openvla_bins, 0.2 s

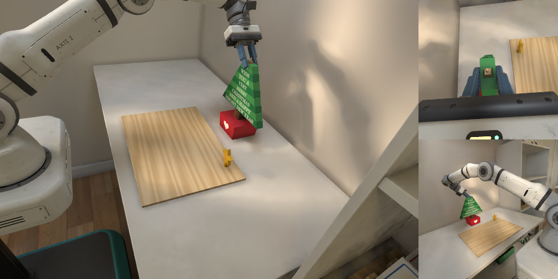R 132 -244 769, 23 97 -5, -91 19 -38, 25. Base. Camera 529, 9 -79 -61

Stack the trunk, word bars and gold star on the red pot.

128 128 129 128 128 128 96 128 128 128
